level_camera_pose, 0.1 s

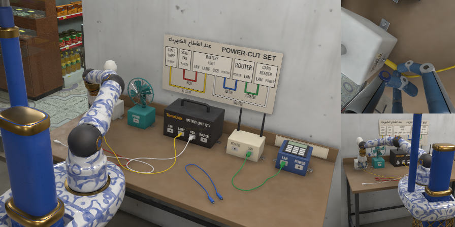R -329 855 1725, 14 96 25, -42 29 -86, 14, tips 0 28 100, 8 2 135, -8 1 135. Base. Camera 894, 2 43 90, 100 -4 0
R418714681514596525458529414014t500500500i500500500m500500500 B500500500

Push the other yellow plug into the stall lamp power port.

R418714682514596525458529414000i489497493m511499493
